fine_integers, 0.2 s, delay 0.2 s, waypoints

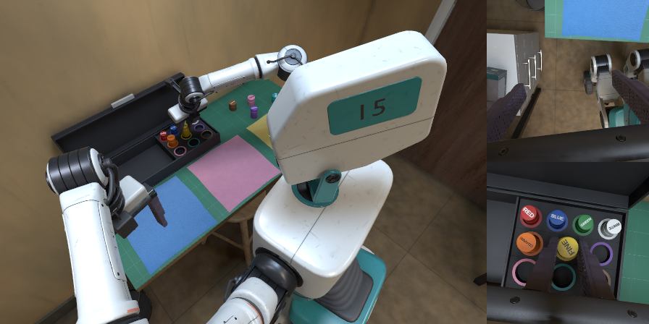R 628 -109 874, 41 -8 -91, -19 -98 0, 29. L 305 318 1067, 0 0 -100, 0 -100 0, 128. Base. Camera -20 366 1646, 38 -48 -79, -80 -60 -2
62786,-10947,87370,30136,-2814,6658,2868,30490,31781,106708,31412,8,5,12800,0,0,0

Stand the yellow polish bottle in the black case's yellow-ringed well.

62811,-11008,85516,30137,-2837,6658,2262,30484,31781,106714,31412,7,7,12800,-20,-1,-3
